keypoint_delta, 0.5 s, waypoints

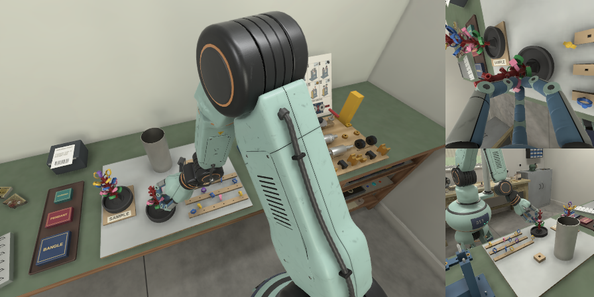R -200 633 362, -64 77 3, 71 61 -36, 7, tips 0 -12 146, 9 5 146, -10 6 146. Base. Camera 736, 0 73 69, 100 0 0

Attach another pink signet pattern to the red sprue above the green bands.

R503496498490492504509508495t500492500i507503500m494503500 B500500500
